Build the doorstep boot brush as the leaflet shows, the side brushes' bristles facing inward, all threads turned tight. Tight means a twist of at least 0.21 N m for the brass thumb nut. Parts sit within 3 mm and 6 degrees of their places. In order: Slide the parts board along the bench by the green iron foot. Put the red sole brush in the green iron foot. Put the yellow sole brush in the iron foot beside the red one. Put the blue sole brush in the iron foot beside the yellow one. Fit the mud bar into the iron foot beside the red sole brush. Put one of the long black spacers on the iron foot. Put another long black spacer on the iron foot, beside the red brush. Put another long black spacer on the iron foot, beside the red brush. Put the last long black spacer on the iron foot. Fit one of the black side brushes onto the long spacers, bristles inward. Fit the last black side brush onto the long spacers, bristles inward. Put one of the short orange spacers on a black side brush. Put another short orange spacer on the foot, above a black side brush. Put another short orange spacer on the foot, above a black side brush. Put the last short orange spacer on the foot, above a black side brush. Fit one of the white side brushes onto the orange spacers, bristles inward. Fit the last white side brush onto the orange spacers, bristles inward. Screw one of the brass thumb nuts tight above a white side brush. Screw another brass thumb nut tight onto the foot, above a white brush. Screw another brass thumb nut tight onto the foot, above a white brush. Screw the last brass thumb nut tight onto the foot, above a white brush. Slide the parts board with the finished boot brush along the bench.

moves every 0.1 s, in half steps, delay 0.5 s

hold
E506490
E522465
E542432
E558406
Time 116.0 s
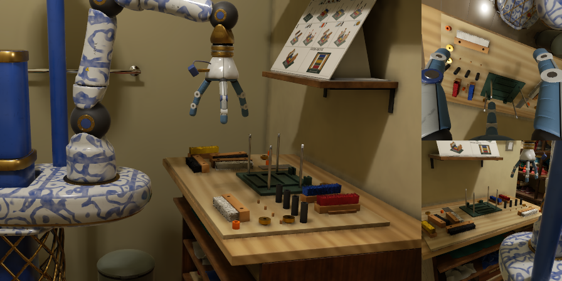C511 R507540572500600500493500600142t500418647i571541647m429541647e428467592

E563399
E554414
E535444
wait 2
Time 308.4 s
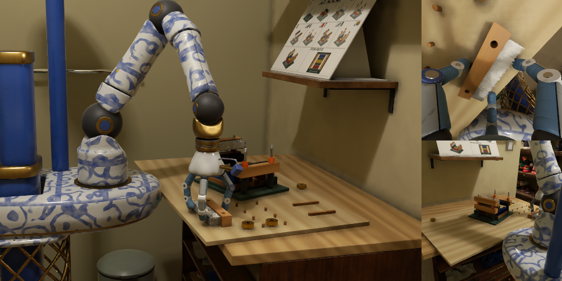C511 R499596542500600500407500463081t500450647i541524647m459524647e468478594

Rt500501499i499499499m501498499
Rt500508499i492495498m510494498
Rt500515497i485491495m517490495
R502496500t500519496i482488494m519488494
R502474500i487488495m513489496
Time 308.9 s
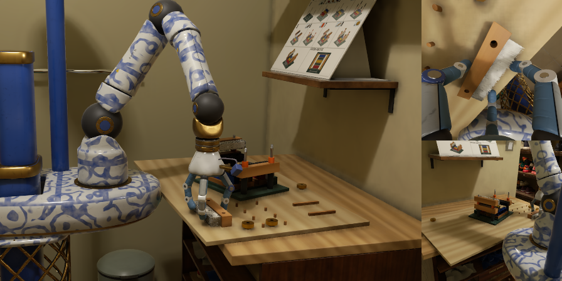C511 R499595542500600500407500463071t500453647i536521647m464522647e468478594

R500448500t500521495i491487496m509487496
R500414500t500519496i494487497m506487497
R500390500500498500500i494486497m505486497
R503386504500490502500
R505398509500476502500i495485497m505485497
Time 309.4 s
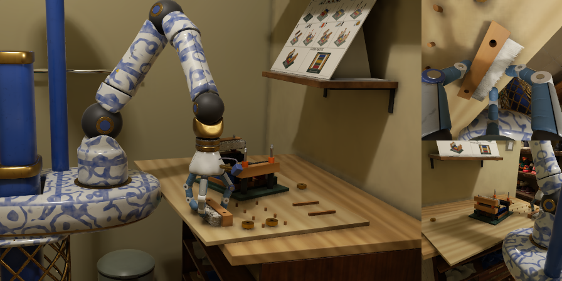C511 R499594542500600500407500463056t500455646i524519644m475519644e467478594

R512424520500452500500
R515448530500430500500t500520496i496485497m504485497
R520470539500408500500
R523484545500392500500i497485497m503485497
R524490549502386500500
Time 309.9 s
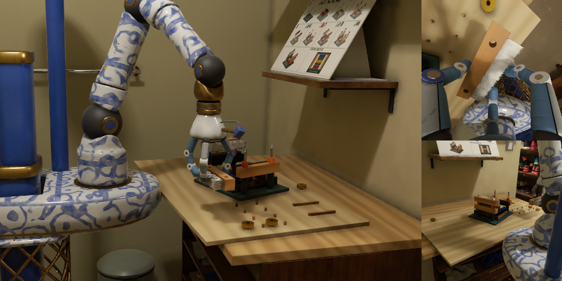C511 R499570543500600500409500458056t500454646i524518645m475518645e451471595

R524492549502386500500i499485497m502486497
R524492549502386500500
R524492549500384500500
R522492549500384500500
R522494549502384500500
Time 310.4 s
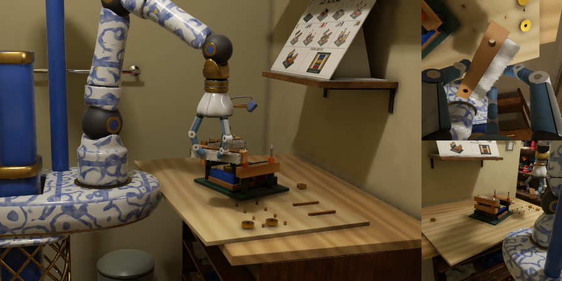C511 R505560553500600500473500404056t500453647i525517645m474517645e437467587

R525494547502384500500
R525492547502386500500
R524492549502386500500
R524492549502384500500
R525492547502384500500
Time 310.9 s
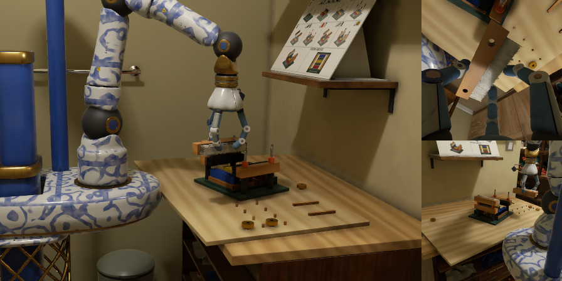C511 R511558566500600499570500428056t500452647i525516645m474517645e438467588

R523494547502384500500
R525494547502384498500
R524492549502386498500
R524492549500386500500e516506520
R522492549500384500500e517508522
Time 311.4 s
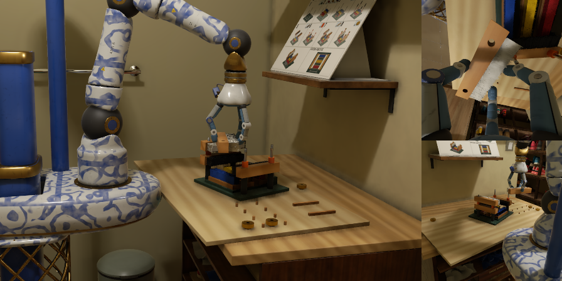C511 R517557579499600499597501524056t500452647i525516645m474517645e441468592

R524492549502384500500
R525492547502386500500
R521494543500396500500
R518496536500410498500
R511504524502440498500
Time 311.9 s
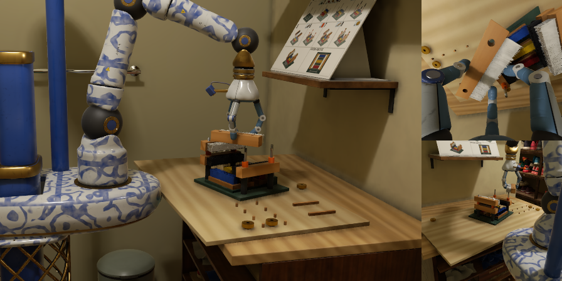C511 R523555592500600499528501596056t500452647i525516645m474517645e445469596

R507514513502466500500
R503512504500486500500
R502504502
hold
hold
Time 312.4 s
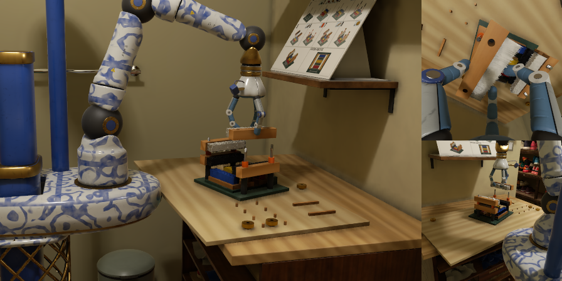C511 R528554602500600500447500585056t500452647i525516645m474517645e449471599

R507504489498500498500
R515506478498500496500
R515508480
R507508491
R500508498
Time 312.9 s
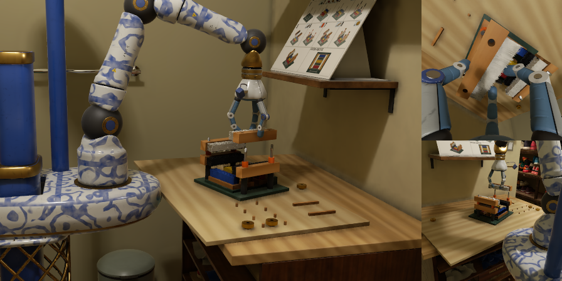C511 R529556603500600500441500581056t500452647i525516645m474517645e450471599

R500510500498500500500t500522495m501486497
R500514500
R500518500
R498520500t500522496i488491495m512491495
R498518500
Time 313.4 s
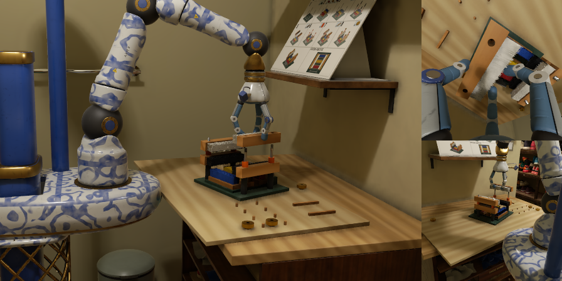C511 R531558600501600499441501581056t500452647i525516645m474517645e452472599

R500510500
hold
Ri493488496m507489496
hold
hold
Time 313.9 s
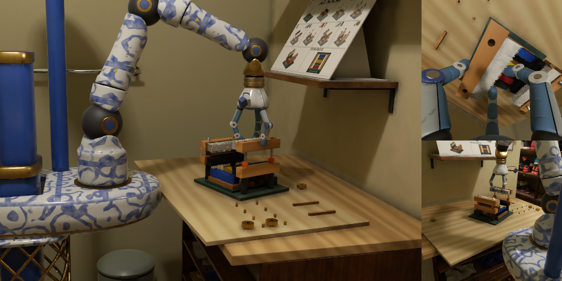C511 R531562599502600498441502581054t500453647i522518645m477518644e453472600

R500500502i494487496m506488496
R500496502
hold
R498498502i494487496m506487496
R498500502
R498502500
hold
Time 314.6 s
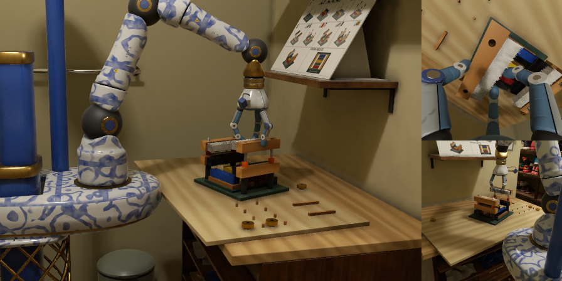C511 R531562599502600498441503581052t500453647i521518644m478518644e453472600

R500504498i496487496m505487497
R502504500
R502506502
R500506502
R498508502
hold
R500508500i497487497m503487497
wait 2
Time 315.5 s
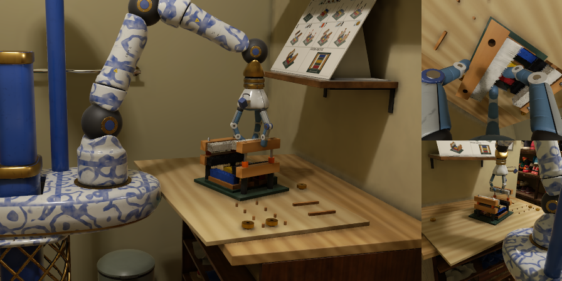C511 R531563600502600498441503581052t500453647i521517644m478517644e453472600

R500494500
R500480500
R498470502
R493466507
R485476520i498487497m502486497
R481486526
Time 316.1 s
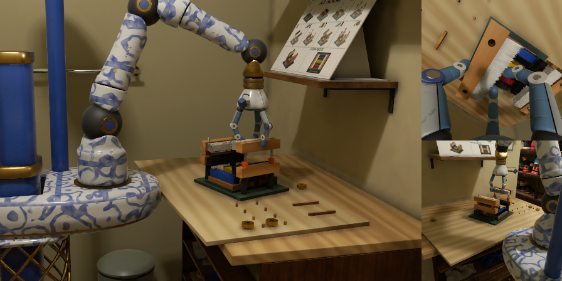C511 R531562600502600498441503581052t500453647i521517644m478517644e453472600

R486494518
hold
hold
hold
R510502487
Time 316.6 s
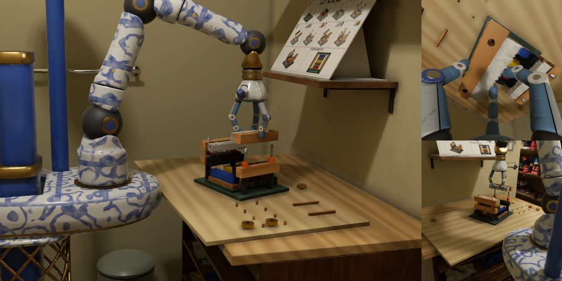C511 R529556603502600498441502581053t500452647i521517644m478516644e449471599

R519506474i499486497m501486497
R517508474
R510506485500500498500
R503506494
R500510498
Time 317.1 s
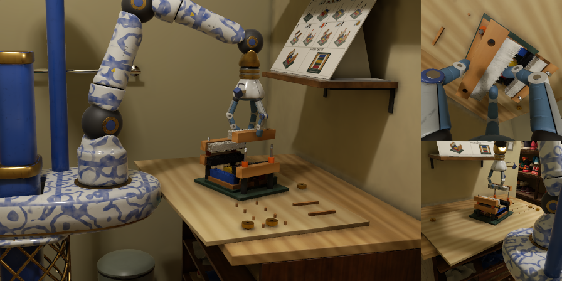C511 R528556603502600498441502581053t500452647i521517644m478516644e449471599

R500516500
R500520500
R500520500e507504513
R500518500e507504513
R500512500e503502506
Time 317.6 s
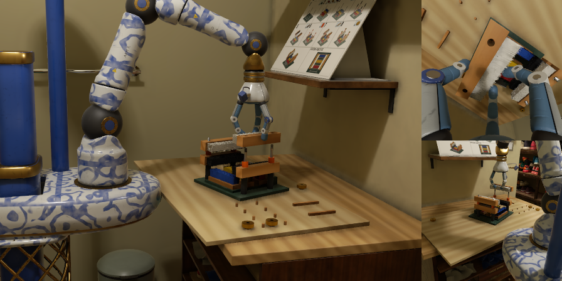C511 R531558599502600499441502581053t500452647i522516644m478516644e452472599

Re502500500
hold
hold
R500510500
R500522500
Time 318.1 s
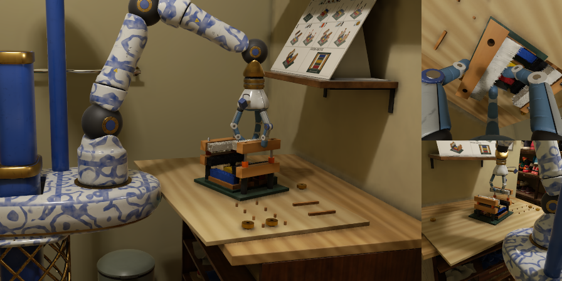C511 R531563599502600499441502581053t500452647i522516644m478516644e453472601

R500528500
R498524500
R498514500
hold
hold
hold
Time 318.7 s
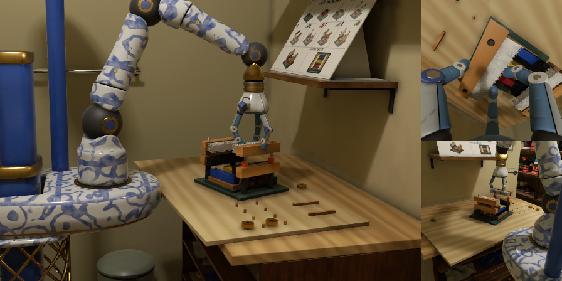C511 R531567599502600498441502581053t500452647i522516644m478516644e455473602

hold
hold
hold
hold
Rt500511498i499495499m502495499
Rt500501500i499500500m501500500
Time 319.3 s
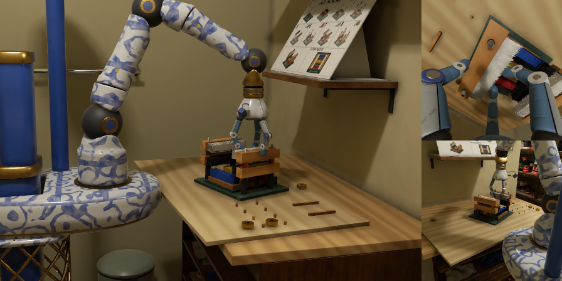C511 R531569599502600499441503581053t500452647i522516644m477516644e455473602

Rt500499500i501500500m499500500
R498494500t500499500i502500500m498500500
R498476500t500498500i503500500m497500500
R500454498t500498500i503501500m497501500
R501436494t500492500i514506501m486506501
R502434484500502500500t500493500i518508502m482508502
